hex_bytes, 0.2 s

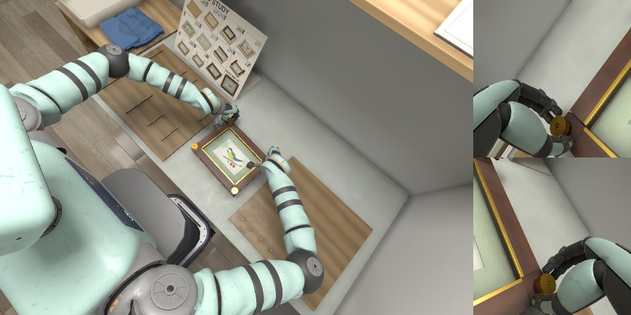R 199 818 299, 0 100 -2, 37 2 93, 27, tips 13 19 104, 20 59 105, 6 60 106. L 40 815 474, 0 100 -1, -85 -1 -52, 27, tips 13 -20 105, 21 -59 106, 5 -59 105. Base. Camera 871, 8 93 35, 100 -8 0

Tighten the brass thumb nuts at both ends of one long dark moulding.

7FD7F380B8017E53F2A948008008008008008008008008008077F38068167F8452AAD800800800800800800800800800800800800
